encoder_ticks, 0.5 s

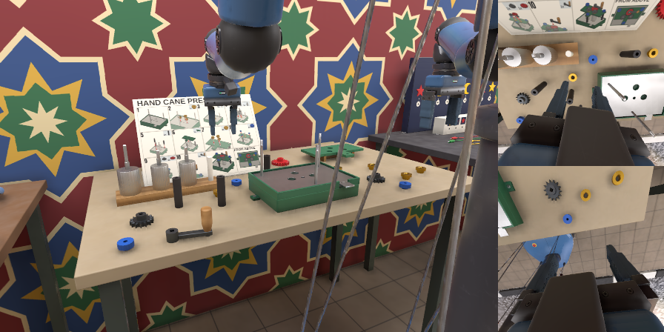R joints 42 -9 117 0 -107 -42, 296 -411 202, 0 0 -100, 0 -100 0, 94. L joints -11 14 87 1 -91 -4, 552 120 191, 16 -5 -99, -25 -97 0, 47. Torso joints 845. Base. Camera -253 394 337, 88 -38 -29, -40 -91 -2
2527,1941,3377,2048,826,1569,94,1921,2211,3034,2057,1011,2008,47,845,0,0,2048

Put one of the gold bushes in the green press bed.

2526,1938,3382,2048,826,1570,94,1923,2209,3037,2058,1010,2006,47,845,69,-90,2045
